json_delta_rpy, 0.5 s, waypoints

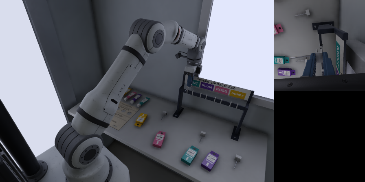R 719 -14 1071, -1 0 -100, 98 18 -1, 14. Base. Camera -60 -382 1594, 58 59 -57, 69 -72 -4

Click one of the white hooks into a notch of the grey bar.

{"arm": {"position": {"x": 2.9, "y": -2.2, "z": -3.3}, "rotation": {"roll": -0.2, "pitch": -0.2, "yaw": -0.1}, "grip": 0.00}, "base": {"forward": 0.0, "left": -0.1, "turn_left": 0.0}}
